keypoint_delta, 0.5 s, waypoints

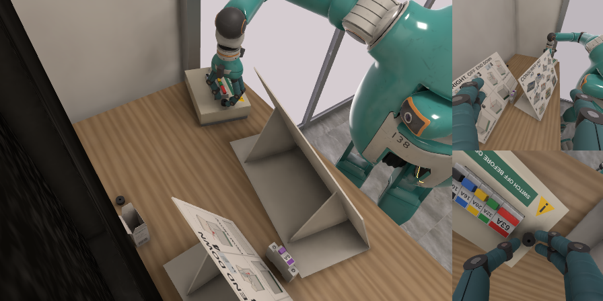R 39 650 714, 0 100 -1, 88 -1 -48, 21, tips 0 -20 145, 12 19 146, -12 19 146. L 424 326 158, -71 40 58, 63 0 78, 126, tips 0 75 145, 12 -74 147, -12 -74 147. Base. Camera 739, 5 78 62, 100 -7 0

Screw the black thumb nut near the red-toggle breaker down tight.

R500506497508500462493501540t500505500i500496500m500496500 L500500500 B500500500
